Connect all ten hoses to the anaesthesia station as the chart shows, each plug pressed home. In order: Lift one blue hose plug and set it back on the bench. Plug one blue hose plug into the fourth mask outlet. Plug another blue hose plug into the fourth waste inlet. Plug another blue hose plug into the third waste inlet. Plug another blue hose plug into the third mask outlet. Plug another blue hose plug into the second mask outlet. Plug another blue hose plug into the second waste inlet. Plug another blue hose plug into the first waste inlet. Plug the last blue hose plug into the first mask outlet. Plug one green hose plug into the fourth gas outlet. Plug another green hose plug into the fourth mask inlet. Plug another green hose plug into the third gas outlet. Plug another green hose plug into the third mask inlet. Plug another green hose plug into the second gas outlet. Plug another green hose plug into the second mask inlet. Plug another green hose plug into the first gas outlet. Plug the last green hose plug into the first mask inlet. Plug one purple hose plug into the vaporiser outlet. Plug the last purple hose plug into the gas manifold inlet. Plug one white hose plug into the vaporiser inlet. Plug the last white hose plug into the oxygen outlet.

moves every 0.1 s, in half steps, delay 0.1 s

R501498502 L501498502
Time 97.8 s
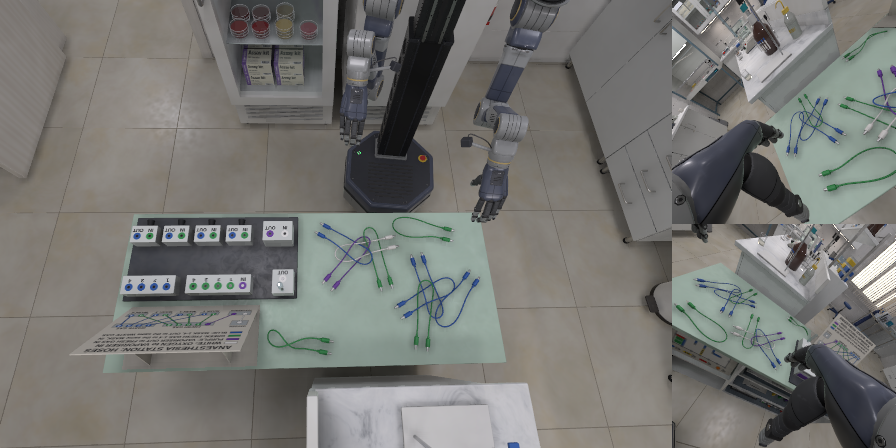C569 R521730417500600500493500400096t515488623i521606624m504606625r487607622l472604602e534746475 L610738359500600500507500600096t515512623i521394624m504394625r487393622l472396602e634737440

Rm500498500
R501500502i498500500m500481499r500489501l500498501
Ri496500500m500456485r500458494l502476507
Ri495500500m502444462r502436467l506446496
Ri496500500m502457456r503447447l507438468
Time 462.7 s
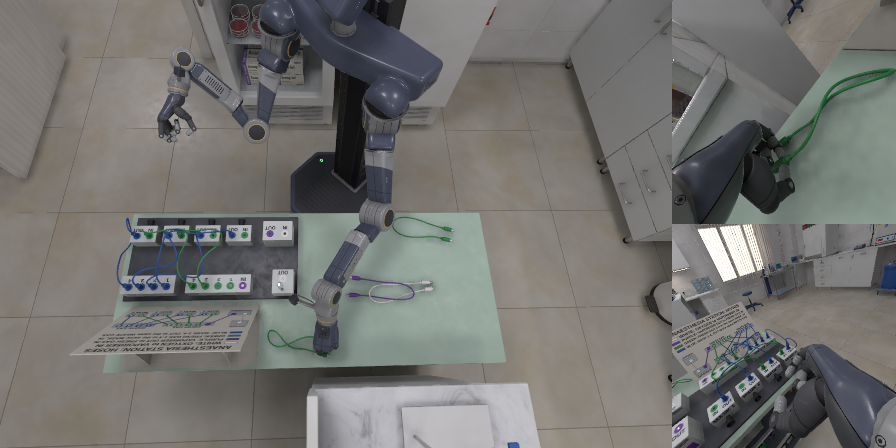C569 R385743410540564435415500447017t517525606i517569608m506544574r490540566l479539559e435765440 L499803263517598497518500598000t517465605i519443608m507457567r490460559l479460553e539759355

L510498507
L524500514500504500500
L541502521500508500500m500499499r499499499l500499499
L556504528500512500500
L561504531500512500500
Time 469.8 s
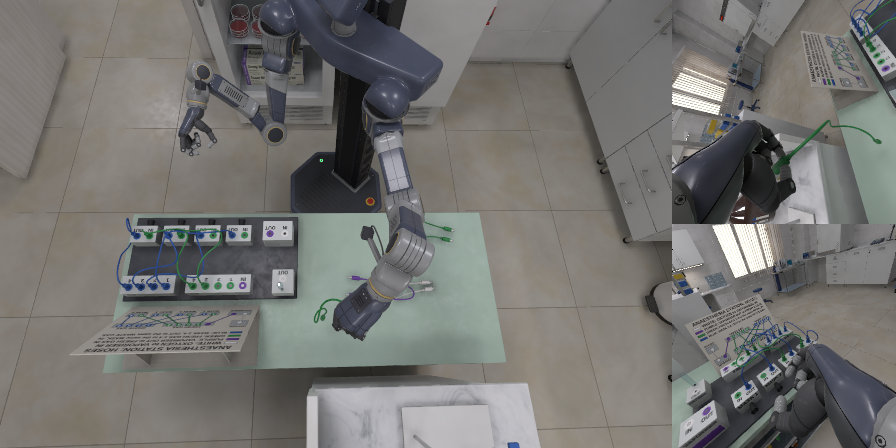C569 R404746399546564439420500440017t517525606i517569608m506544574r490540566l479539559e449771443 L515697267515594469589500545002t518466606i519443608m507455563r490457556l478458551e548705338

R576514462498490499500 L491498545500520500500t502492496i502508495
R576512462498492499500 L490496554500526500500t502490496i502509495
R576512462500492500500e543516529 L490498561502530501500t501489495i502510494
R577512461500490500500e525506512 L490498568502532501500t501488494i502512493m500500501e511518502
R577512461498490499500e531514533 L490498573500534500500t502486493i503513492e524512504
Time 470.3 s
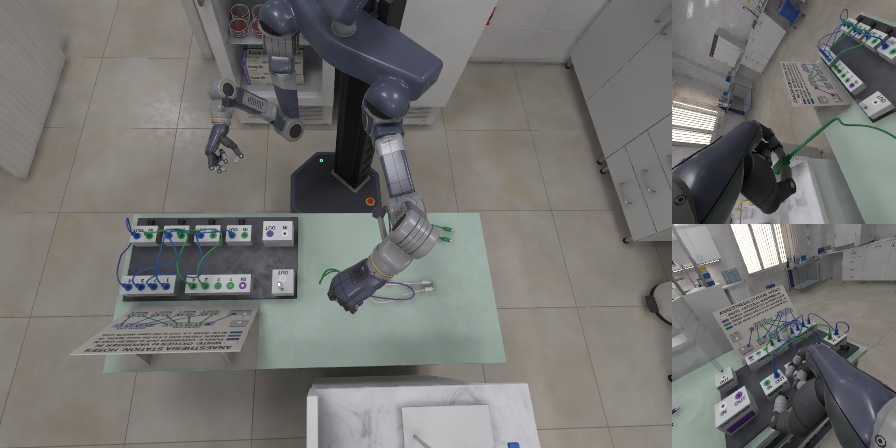C569 R426750388551564443425500433017t517525606i517569608m506544574r490540566l479539559e463778452 L512697280507594466597501522002t518466606i518443608m507455562r490457556l478458551e551710338

R577512461498492499500 L488498574501536498500t502484491i503515490e532504507
R577510461498492499500 L487498576503536499500t502483491i504516489e537502510
R576512462498492499500 L487500576502536501500e535500509
R577512461498490499500 L487498573502536501500e534498511
R577512461500490500500 L487498573502536501500e529498510
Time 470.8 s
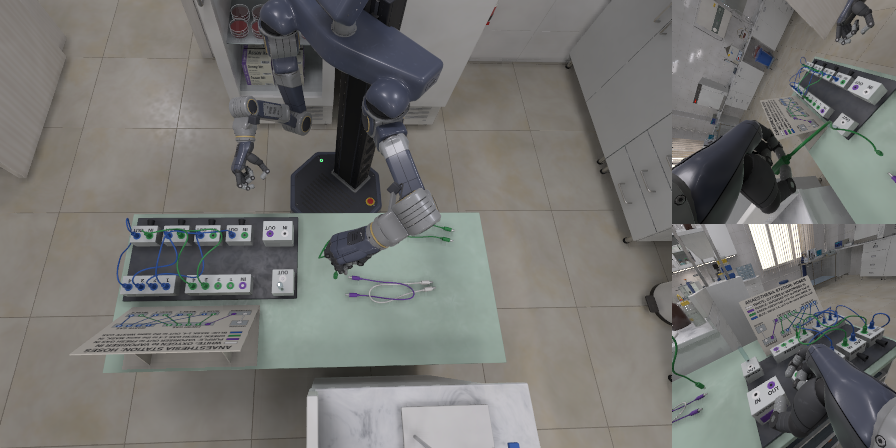C569 R447753376557563447431500427017t517525606i517569608m506544574r490540566l479539559e470781460 L508697300496594465599500488002t518466606i518443608m507455563r490457556l478458551e560713340

R577512461500492500500 L488498571502534501500e529492510
R576514462498492499500 L491500559503528499500e525492510
R576518462498490499500 L493498546503522499500e523488508
R573526463498490499500e509502504 L493500539502518501500e522490510
R571532463498490499500e506498509 L493504536502516501500e520494509
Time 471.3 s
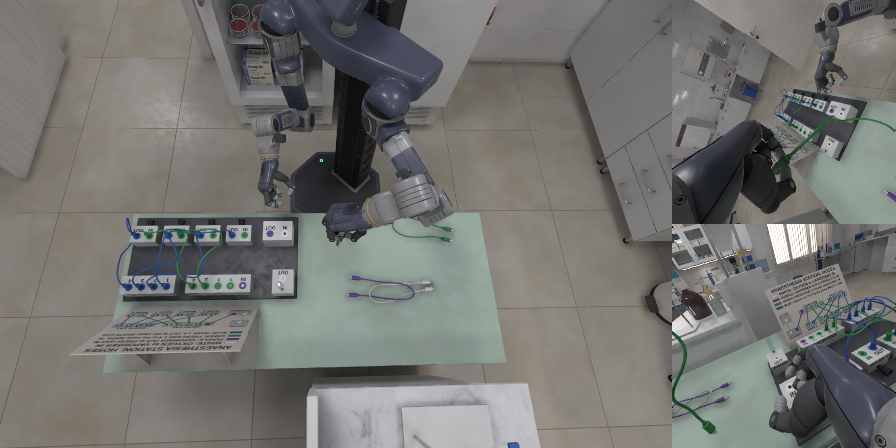C569 R469758364562562452439500421017t517525606i517569608m506544574r490540566l479539559e474781462 L506697316487594468592500462002t518466606i518443608m507455563r490457556l478458551e568711343

R567540466498492499500e502496508 L494512534500516500500t501485492i503515490e522500510
R562550469500492500500e504502512 L495522528500512500500t501490495i502511493m500500499e525506512
R558558472500490500500e501500506 L498524518502506501500t501492497i502509495e526506515
R555564472498492499500e500502510 L499526509t501493497i502508495e528504516
R551566474498492499500e500502507 L499530504500502500500e529504517
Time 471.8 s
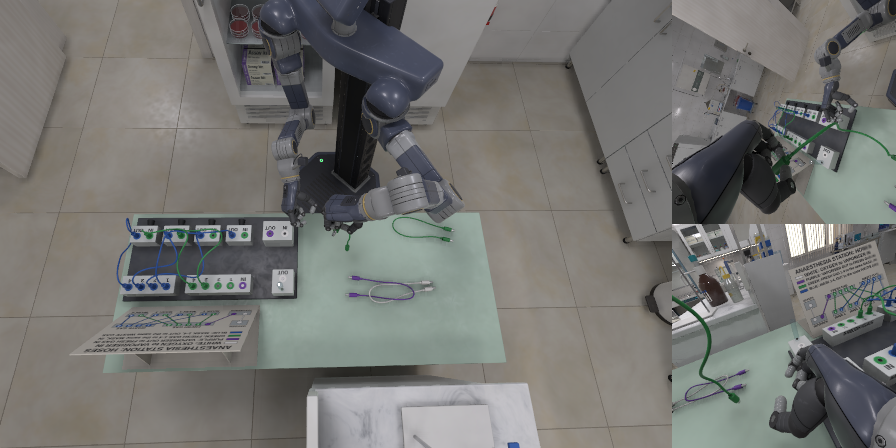C569 R487772354566562458446501416017t517525606i517569608m506544574r490540566l479539559e475781465 L504702322484594470588500453002t518466606i519443608m507455562r490457556l478458551e575711347

R551564474498492499500e503500502 L501532503e528504519
R551562474498492499500e504500501 L501534503e527506518
R551560474498494499500e510496492 L501534503e520514513
R541546479 L501532503e509522508
R531528487 L501528503e504524505
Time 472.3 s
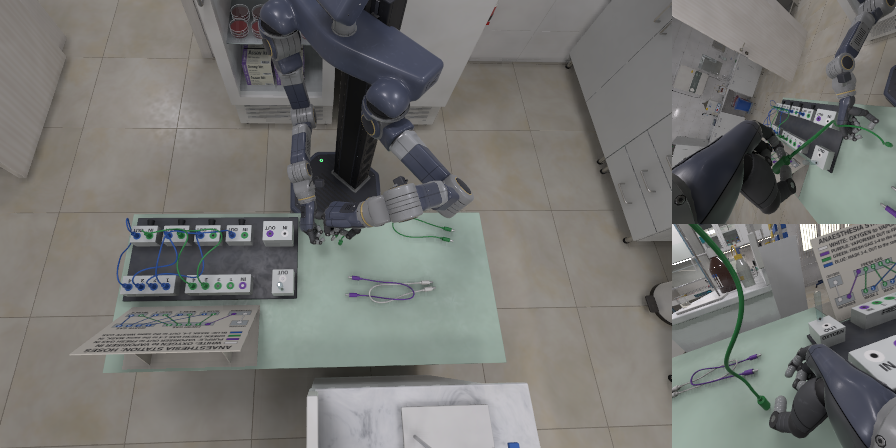C569 R502789346570561463452500412017t517525606i517569608m506544574r490540566l479539559e476781465 L504712322484594470588500452002t518466606i520443608m507455562r490457556l478458551e582713351

R516512494499500502500 L498516503e503512502
Re503502495
R499496502500500500500
hold
hold
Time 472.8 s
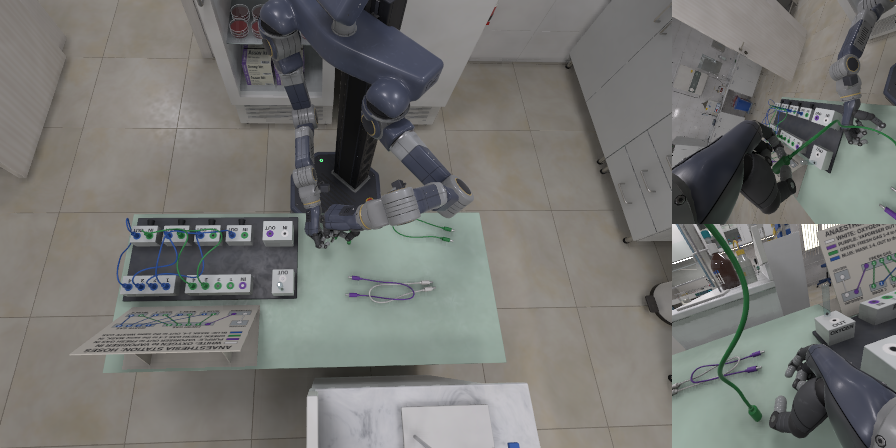C569 R505792345569562463453500412017t517525606i517569608m506544574r490540566l479539559e477780464 L504715322484594470588500452002t518466606i520443608m507455562r490457556l478458551e583715352

hold
hold
hold
hold
hold
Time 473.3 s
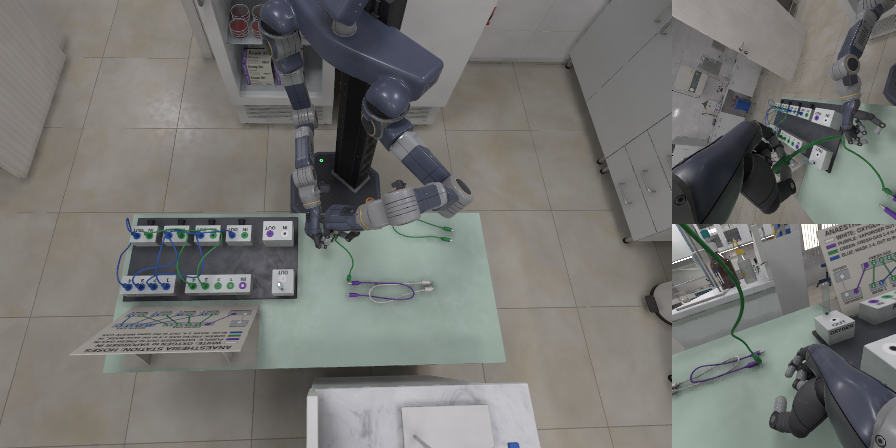C569 R505792345569562463452500412017t517525606i517569608m506544574r490540566l479539559e477780464 L504715322484594470588500452002t518466606i520443608m507455562r490457556l478458551e583715352

hold
hold
hold
hold
hold
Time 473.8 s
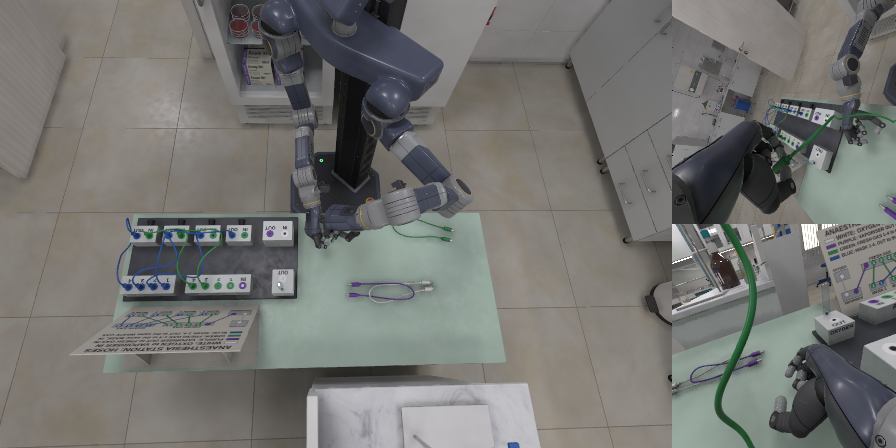C569 R505792345569562463452500412017t517525606i517569608m506544574r490540566l479539559e477780464 L504715322484594470588500452002t518466606i520443608m507455562r490457556l478458551e583715352

hold
hold
hold
hold
L501506503
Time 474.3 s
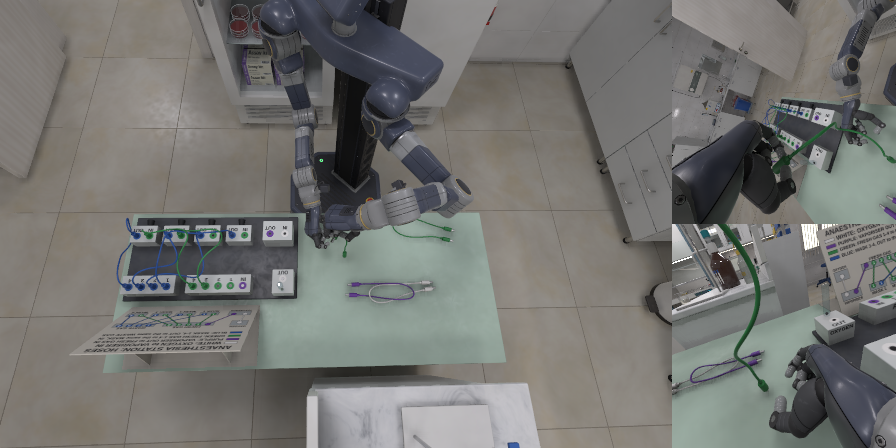C569 R505792345569562463452500412017t517525606i517569608m506544574r490540566l479539559e477780464 L504715322484594470588500452002t518466606i520443608m507455562r490457556l478458551e583715352

L499516504
L499520504
L501518503
L501518503
L501518503
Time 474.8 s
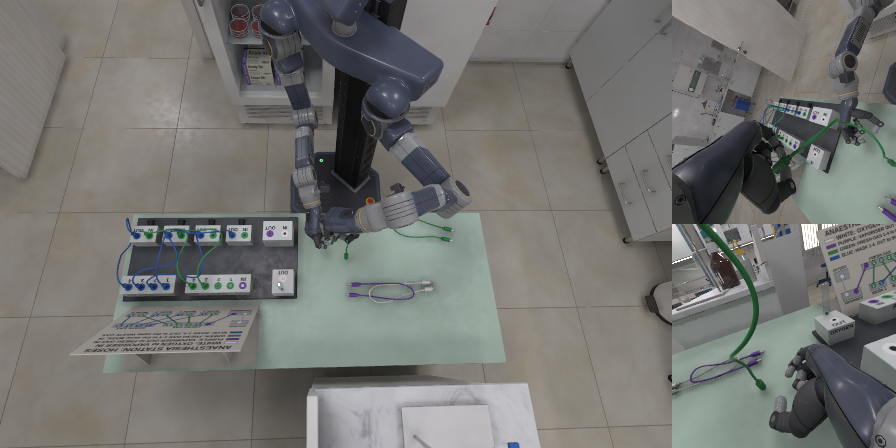C569 R505792345569562463452500412017t517525606i517569608m506544574r490540566l479539559e477780464 L504720322484594470588500452002t518466606i520443608m507455562r490457556l478458551e583719353

L499516504
L499516504
hold
L501502503
hold
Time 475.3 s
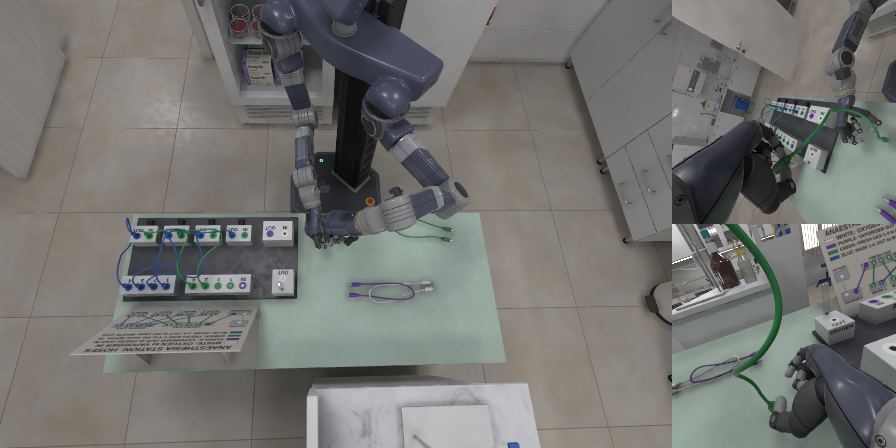C569 R505792345569562463452500412017t517525606i517569608m506544574r490540566l479539559e477780464 L504724322484594470588500452002t518466606i520443608m507455562r490457556l478458551e584722354

hold
hold
hold
R507514512503500509500
R515530517505500518500
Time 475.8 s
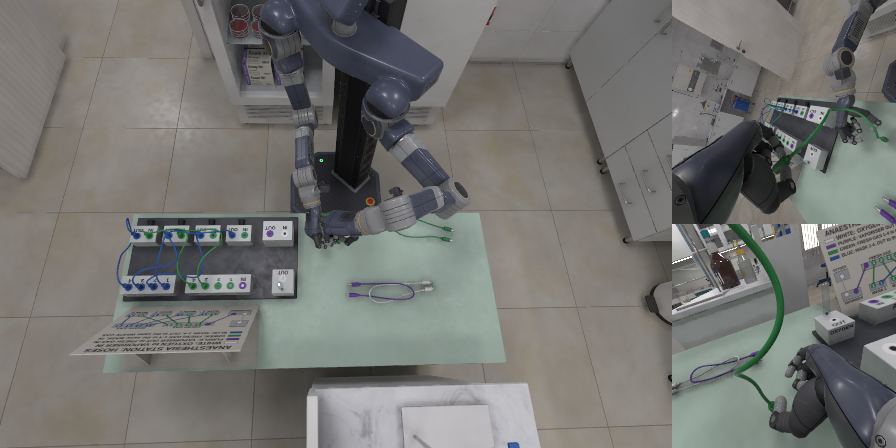C569 R505792345569562463452500412017t517525606i517569608m506544574r490540566l479539559e477780464 L504724322484594470588500452002t518466606i520443608m507455562r490457556l478458551e584722354

R527536514505500518500
R534534504505500513500
R528522497503500507500
R518512495501500503500
hold
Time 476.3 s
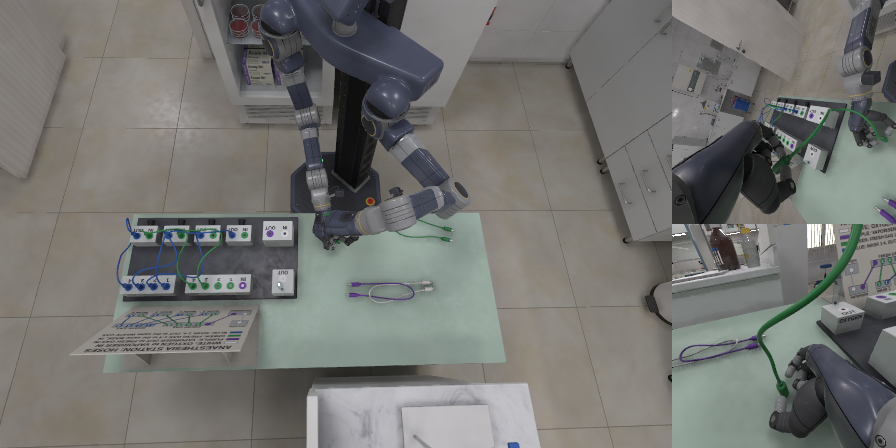C569 R511801346561572466453498412017t517525606i517569608m506544574r490540566l479539559e480780464 L504724322484594470588500452002t518466606i520443608m507455562r490457556l478458551e584722354

hold
R499498502
hold
Rt500504500i500496500 Lt502492497i500508496m500500501
Rt501505500i501495500
Ri501495500
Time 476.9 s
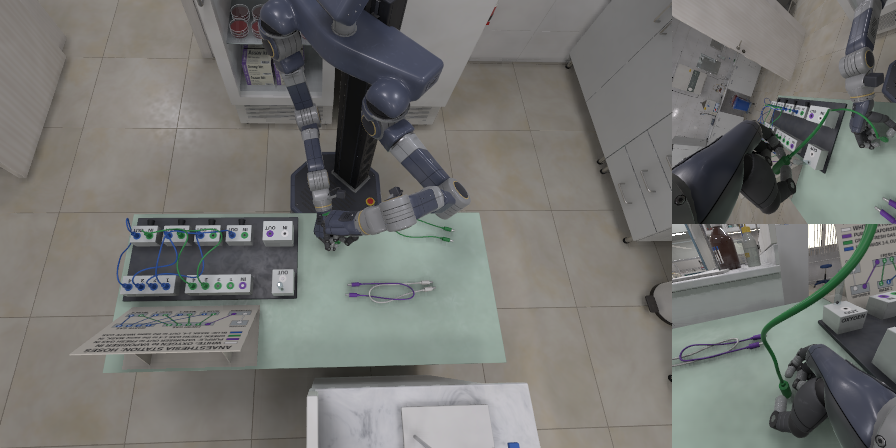C569 R512802346561572466453498412015t517526606i517568608m506544574r490540566l479539559e480780463 L504724322484594470588500452003t519466607i518443608m507455562r490457556l478458551e584722354

Ri501495500
Ri500495500
Rt500501500i500495500
Rt499502500i500495500
Rt500504500i501495500
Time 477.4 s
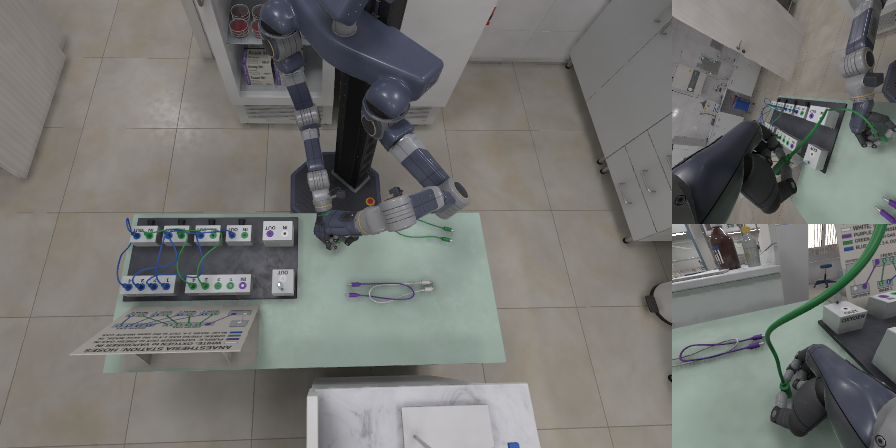C569 R512801346561572466453498412007t518530607i518560608m506544574r490540566l479539559e480780463 L504724322484594470588500452003t519467607i518443608m507455563r490457556l478458551e584722354

Rt500504500i501495500
Rt500501499i500498499
Rt501504497i501496496m500500498r500500498l500500499
Rt501507496i501493495m500500497r500500497l500500497
Rt501508496l501500497
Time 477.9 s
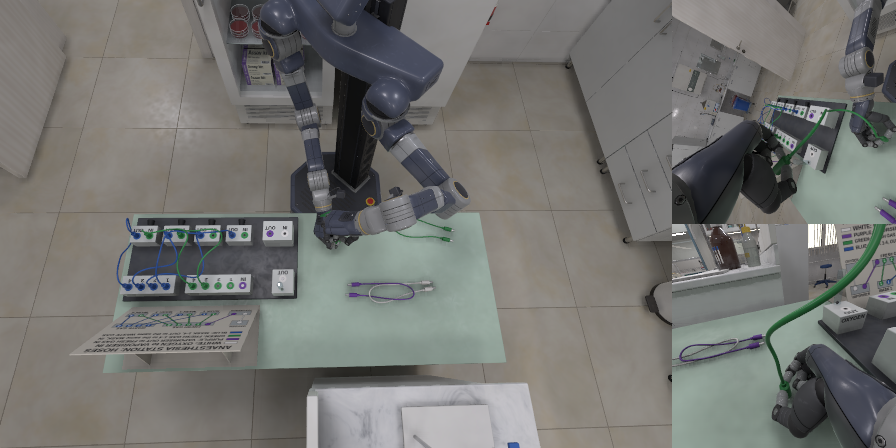C569 R512801346561572466453498412003t518533606i519558608m506544573r490540565l479539559e480780463 L504724322484594470588500452003t519467607i518443608m507455563r490457556l478458551e584722354

Ri502491495m500500497r500500497
Rm500500497r500500497l501501498
Rm500500497l500500498
Ri501490495m500500497r500500497l500500498
Rt501506498m500500497r500500497l500500498
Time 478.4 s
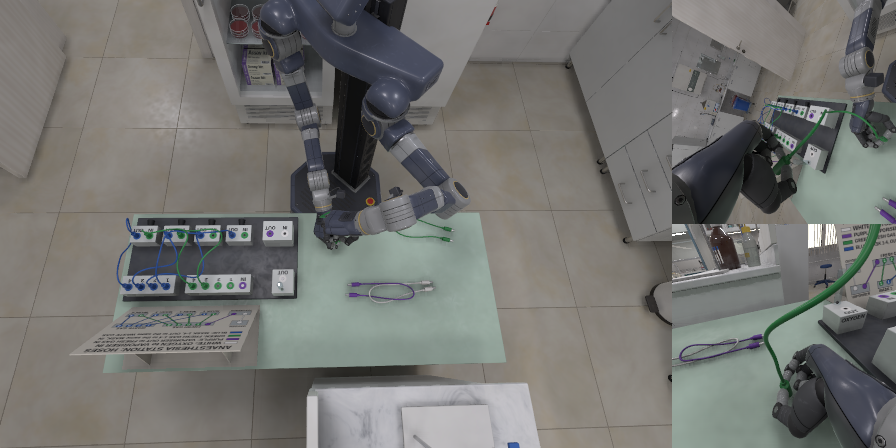C569 R512802346561572466453498412002t518534605i520558608m507544569r490540561l479540555e480780463 L504724322484594470588500452003t519467607i518443608m507455563r490457556l478458551e584722354

hold
Rm500500497r500501497l500501498
hold
hold
Rm500501498r499501499l500501499 Lt500492496
hold
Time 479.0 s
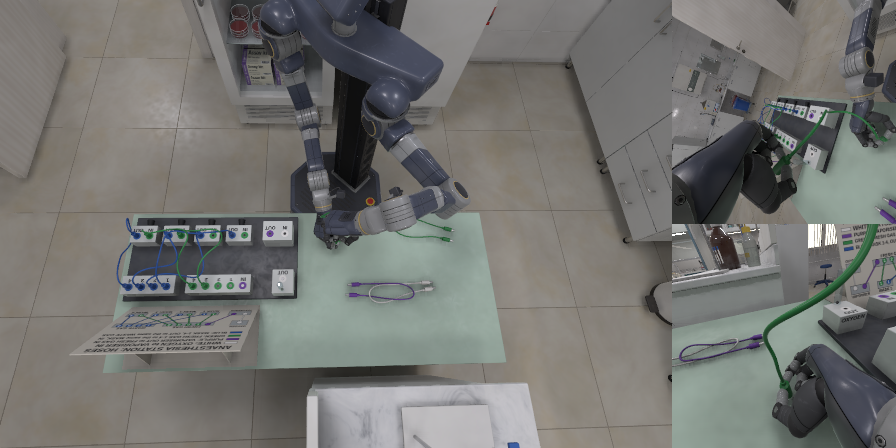C569 R512801346561572466453498412002t518534606i519558608m507544564r490541557l479540552e480780463 L504724322484594470588500452003t519467607i518443608m507455563r490457556l478458551e584722354

R499486502t501511494i503486491m500501499r499502499 L492500502503496499500
R496466502t501515492i503484489 L477504499508488496500
R484448502498506499500t502515492i504483489 L461510493512480493500
R464438500499514497500t502516492i504482489 L449514490516474494500
R451434498499518497500 L443516491519470493500e468482476
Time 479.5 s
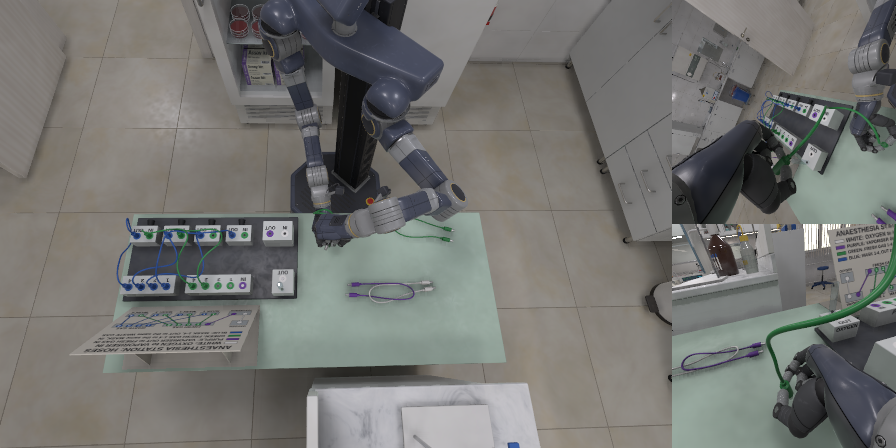C569 R509793346560571463450498414002t517534606i519557608m507545563r490542556l478541551e481779463 L498726321490596475593500462003t519467607i518443608m507455563r490457556l478458551e581721351

R443436495499520497500 L443516491521470495500t501491496e470478477
R440440496497522498500 L443516491519470496500t501489495i502510495e462486477
R439444497497522498500 L445514489519470496500t501488494i502511494e460492478
R436444498498522496500 L443516491520470499500t501486492i503513492e459494479
R432450497499522497500 L443518491520468499500t501484491i503514491e464494483
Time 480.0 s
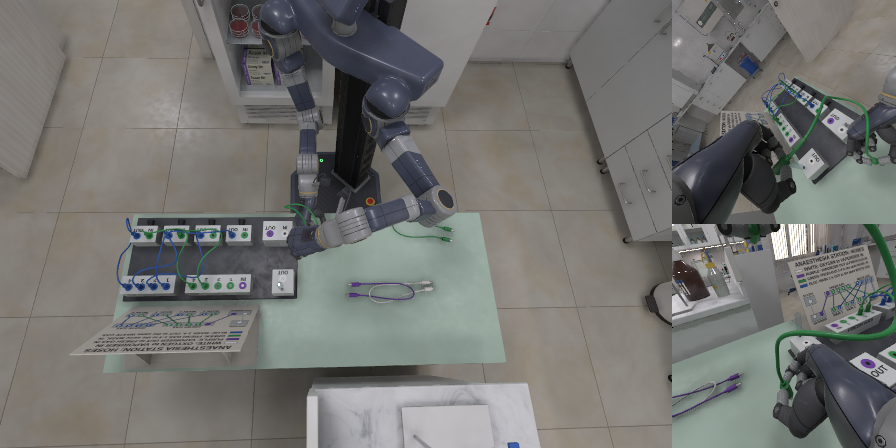C569 R493777344553569451433498426002t517534606i518557609m507545563r490542556l478541551e482778460 L483731318500600494600500490002t519466606i518443608m507455563r490457556l478458551e571716345

R431454495497522498500 L443516491519468501500t501483491i503515490
R428460495497522498500 L445516489521470502500
R424464494497522498500 L445516489519470503500i503516490
R421468495497522498500 L443516491518470505500
R421472495498522499500 L443516491520470506500
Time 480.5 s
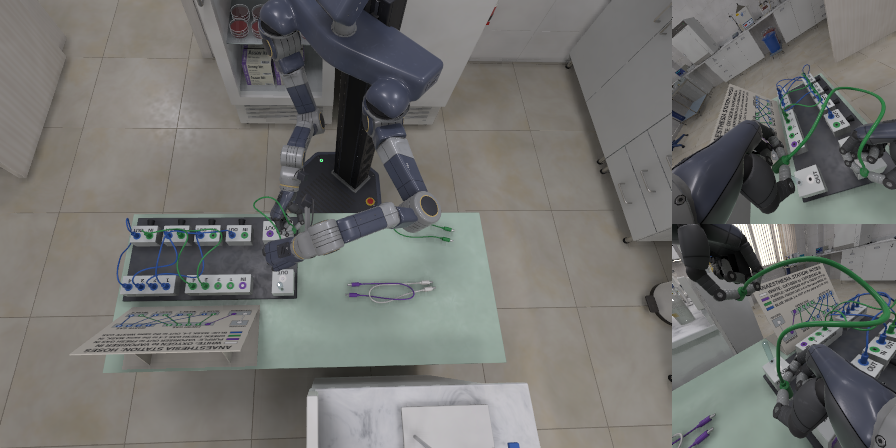C569 R472765341543566439419499442002t517534606i518557609m507545563r490542556l478541551e483775455 L467737316498599514598499520001t517465606i519443608m507455563r490457556l478458551e560716341

R423476496497522498500 L443516491520470506500
R421478495497522498500 L445516489519470508500e470506494
R420476494497522498500 L446516490518470510500
R421476495496522499500 L445516492518470510500
R421478495496524499500e501480470 L443516491517468511500
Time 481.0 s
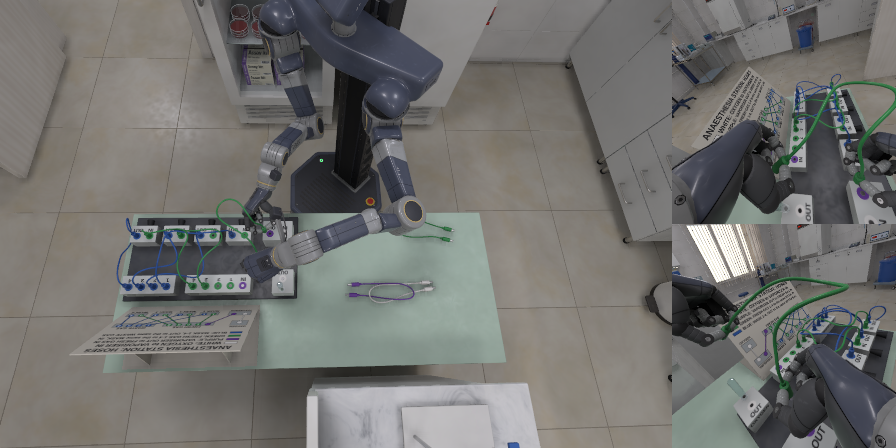C569 R449759339531564429408499460002t517534606i518557609m507545563r490542556l478541551e482772447 L451741313485594531588499547001t517465606i519443608m507455563r490457556l478458551e550718339

R421478495497524498500 L445518492515468513500
R421476495497522498500 L446520490515470513500
R421478495497522501500 L447522493514470515500
R421478495497522501500 L450524492513470516500
R421476495496522499500 L451526494513470516500e481524504
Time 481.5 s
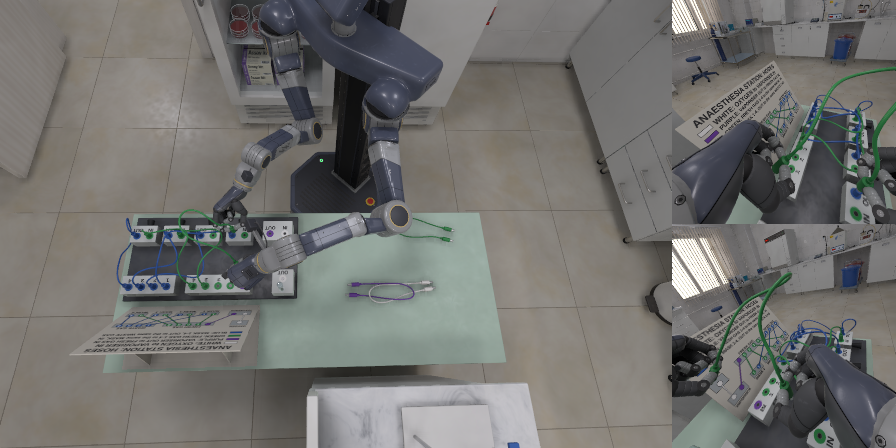C569 R426753337515562423402499480002t517534606i518557609m507545563r490542556l478541551e481766438 L434747310463585538571499571001t517465606i519443608m507455563r490457556l478458551e543724339

R421476495496522499500i504482487 L451528494513468516500e481520504
R421476495496522499500 L453532495512468518500e481528507
R420476497496522499500 L456536494509470518500e482534509
R420476497496522499500 L458540494509470518500t503484492e482532509
R421478495497522501500 L460542495508468520500
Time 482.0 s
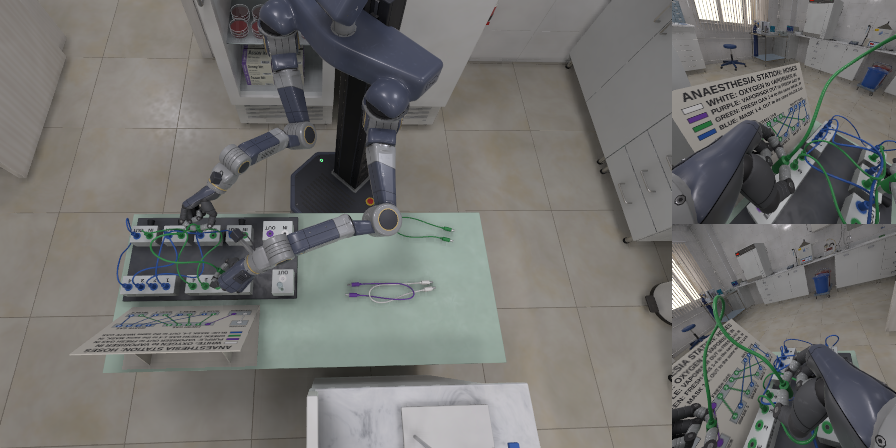C569 R403746335499559419400500501002t517534606i519557609m507545563r490542556l478541551e475759429 L420756307440573533547499588001t517465606i519443608m507455563r490457556l478458551e538731340

R421476495496522502500 L462548496507468519500
R423476496494524501500 L462550496505468521500
R423476496494524501500 L463560497505470521500
R421476495497522501500 L468576498505474518500
R430480496497518501500 L478578500503480514500
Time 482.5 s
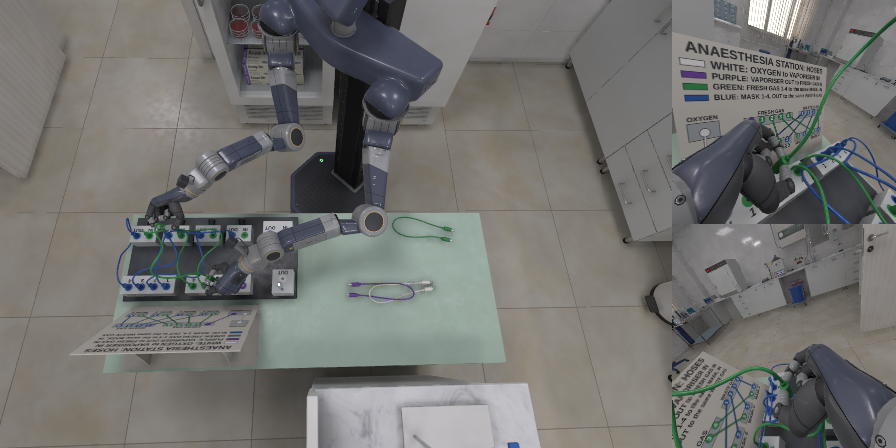C569 R380741333481556419403500523002t517534606i519557609m507545563r490542556l478541551e466750420 L409771305420557518521499598001t518465606i519443608m507455563r490457556l478458551e531744346

R450484500497514501500 L492564502e478538529
R473488501497510501500 L500540500
R491494503 Lt503486493i502514491
L502502504t503491496i502510494m500500499
R501498503 Lt503494497i501508495
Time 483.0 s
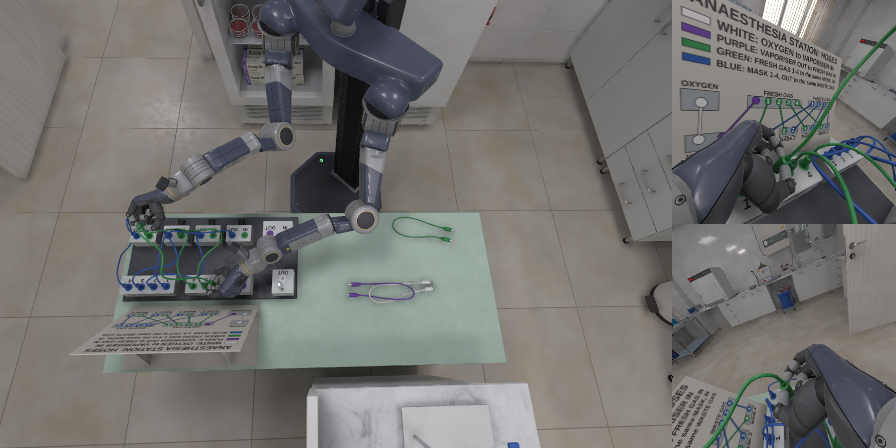C569 R370738332473555421405500532002t517534606i519557609m507545563r490542556l478541551e458744417 L407783304417554513515499599002t518465606i520443608m507455563r490457556l478458551e526754353

hold
Lt501493497
hold
hold
hold
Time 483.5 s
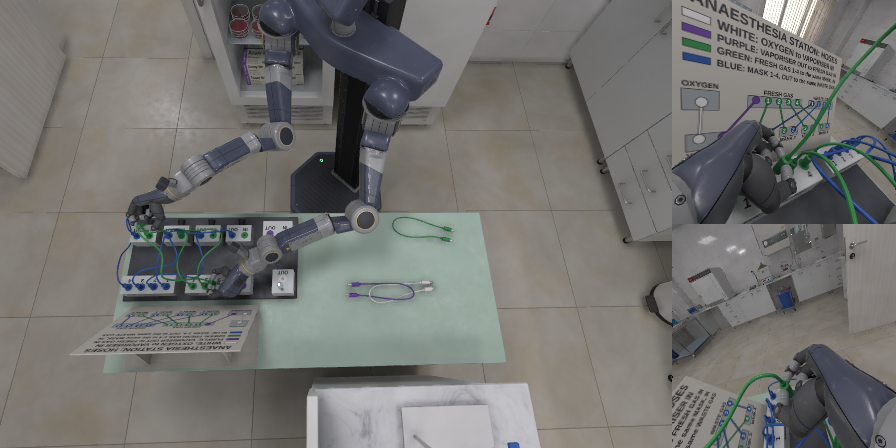C569 R370738332473554421405500532002t517534606i519557609m507545563r490542556l478541551e458744417 L407783304417554513515499599003t519466606i519443608m507455562r490457556l478458551e526754353

Rt504516493
hold
L502504501497500498500
L502512501494502498500
L502514501496502499500
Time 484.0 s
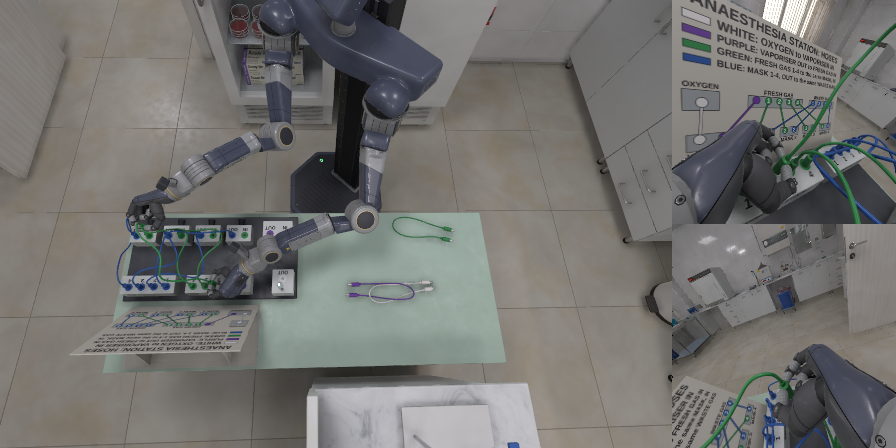C569 R370738332473554421405500532002t518534606i519557609m507545563r490542556l478541551e458744417 L407784304417555512515500599003t519466606i519443608m507455562r490457556l478458551e526754353

L501510503
L501508503
L501508503
L501506503
hold
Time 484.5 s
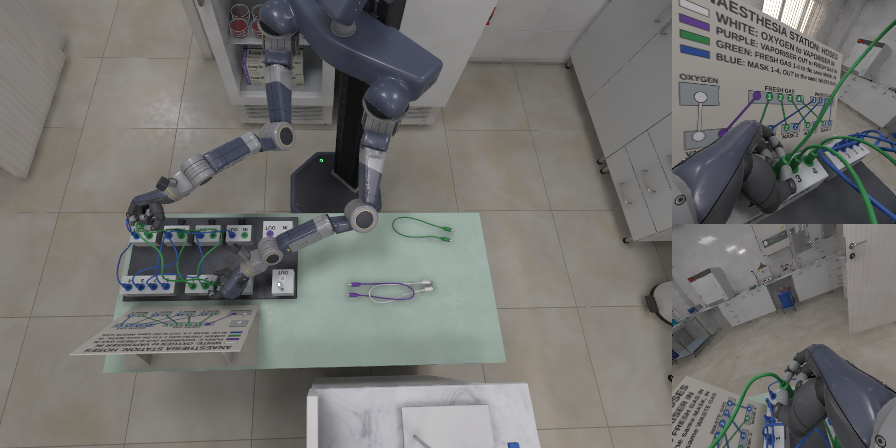C569 R370738332473555421405500532002t518534606i519557609m507545563r490542556l478541551e458744417 L407787304417555512516502599003t519466606i519443607m507455562r490457556l478458551e526755354

Lt501491496i501509495m500500501
Lt501489495i502511494
Lt501486493i502513492
L501504503t502485492i503514491
L501504503t502483491i501516490
Li501515490
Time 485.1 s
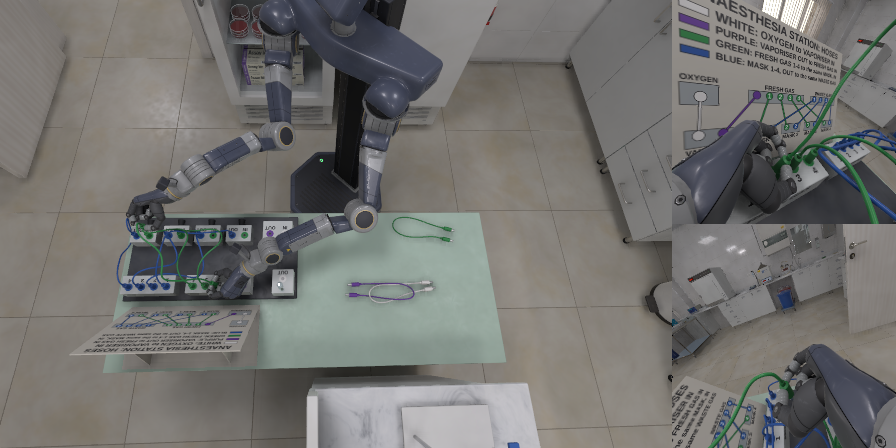C569 R370738332473554421405500532002t518534606i519557609m507545563r490542556l478541551e458744417 L407787304417555512516502599002t519466606i521444607m507455563r490457556l478458551e526755354

hold
L502506504
hold
L502504504
L502498504
L502490504
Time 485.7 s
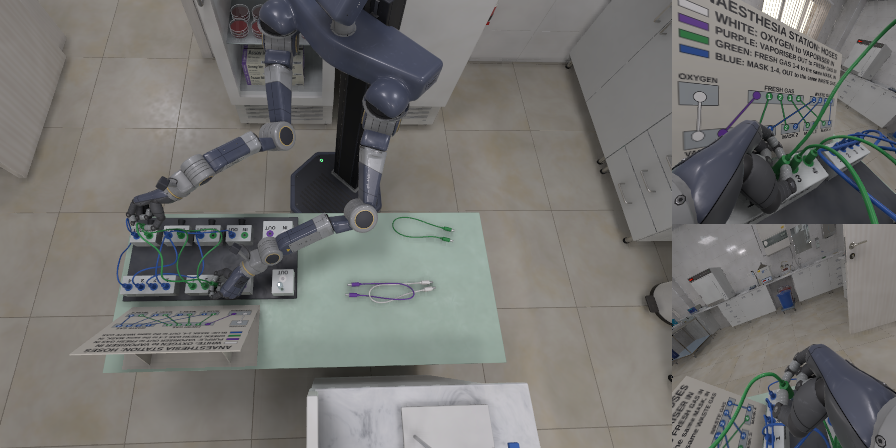C569 R370738332473554421405500532002t518534606i519557609m507545563r490542556l478541551e458744417 L407787304417555512516502599002t519466606i519443607m507455563r490457556l478458550e526755354

L502480504
L501474503
L501484503t501487494i503512493m500500499
L501494503t500492497i501508496
Lt500493497i501507496
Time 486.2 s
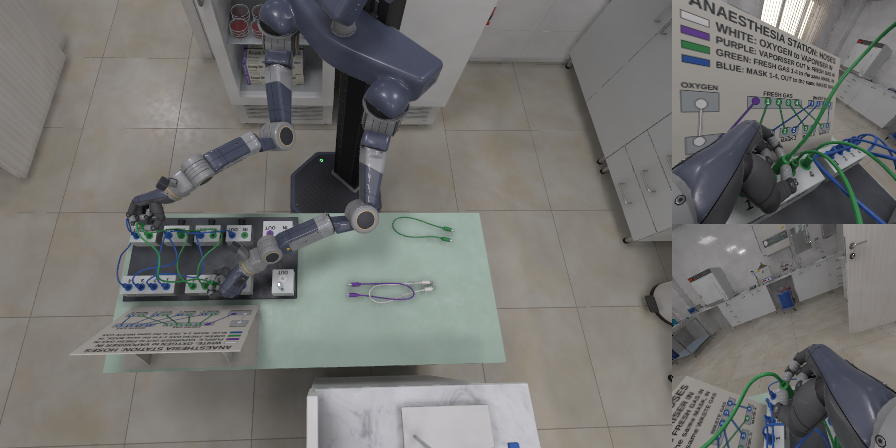C569 R370738332473554421405500532002t518534606i519557609m507545563r490542556l478541551e458744417 L407784304417555512515502599002t519466606i518443607m507455563r490457556l478458550e526755353

hold
hold
L499502504501500503500
L499508504501500506500
L501510503
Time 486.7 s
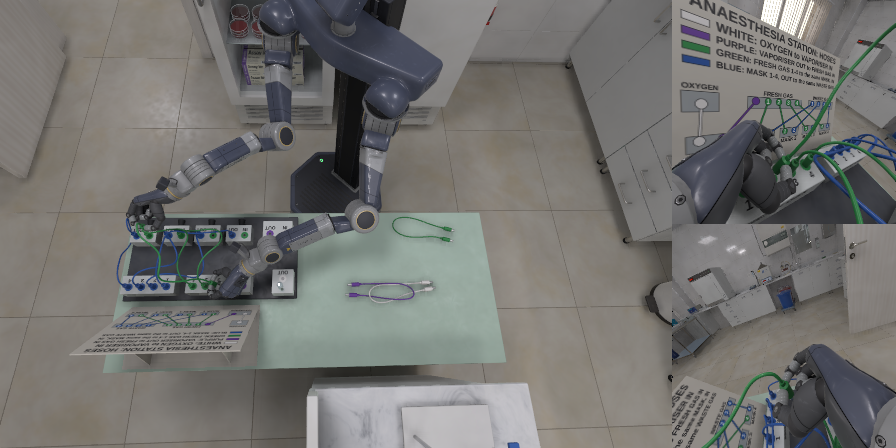C569 R370738332473554421405500532002t518534606i519557609m507545563r490542556l478541551e458744417 L407784304417554512515501599002t518466606i518443608m507455562r490457556l478458550e526755353

L501508503
L499508504
L501510503
hold
L501502503t501492496i502509495m500500501
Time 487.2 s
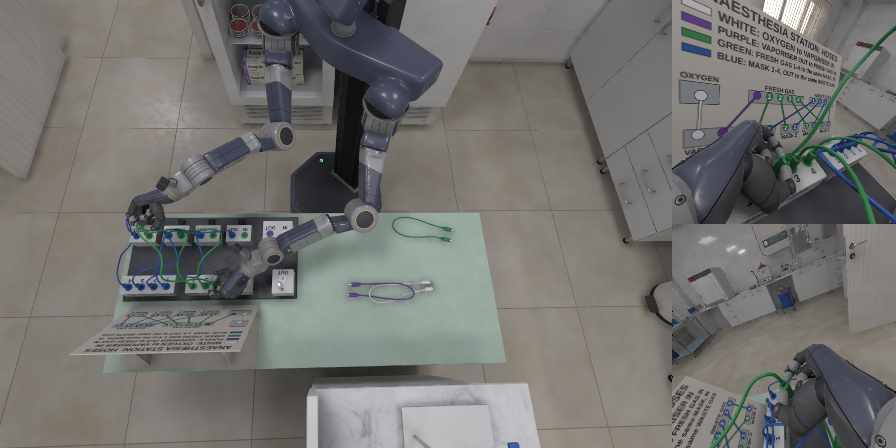C569 R370738332473555421405500532002t518534606i519557609m507545563r490542556l478541551e458744417 L407787304416553512516501599002t518466606i518443608m507455562r490457556l478458550e526756355

Lt501490495i502510494
Lt501488494i502512493
Lt502487493i503513492
L501502503499500497500t501487494
L504502501498498484500e494480484
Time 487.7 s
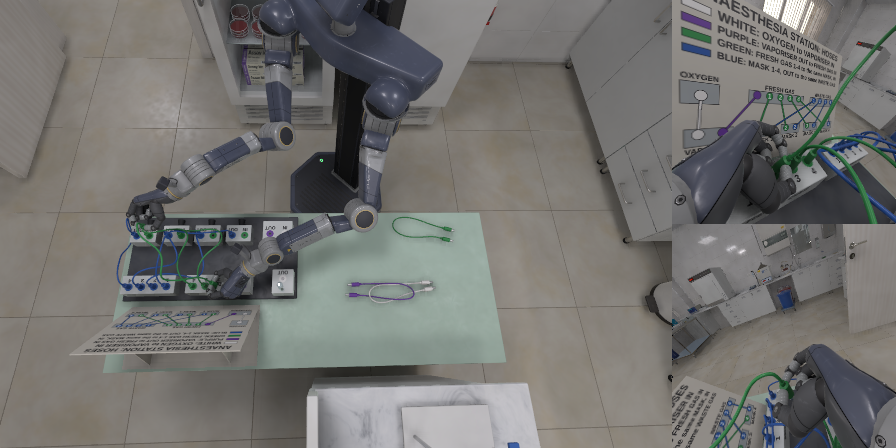C569 R370738332473554421405500532002t518534606i519557609m507545563r490542556l478541551e458744417 L407787304416553512515502599002t519466606i523444607m507455563r490457556l478458550e526756355

L510502500497498472500t501491497i501509495l501500500
Rt504515493i504482486 L514506500496500466500
L514510500495500468500
Lt501492497i502509495
L505506503500500493500t500493497
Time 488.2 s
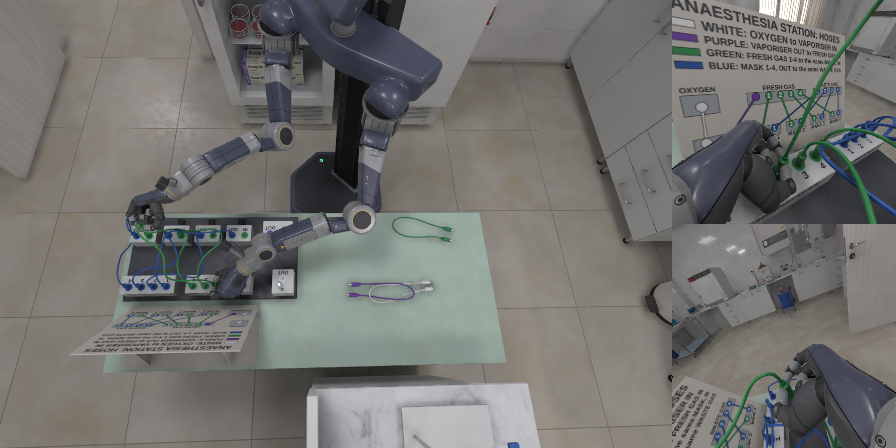C569 R370738332473554421405500532002t519534606i519556608m507545563r490542556l478541551e458744417 L409788303430571510515502599003t519466606i518442608m507455563r490457556l478458550e524749350

L505504503
hold
Lt500493497i501508495
hold
L505502503t500489495i502512493r500500501l500501501
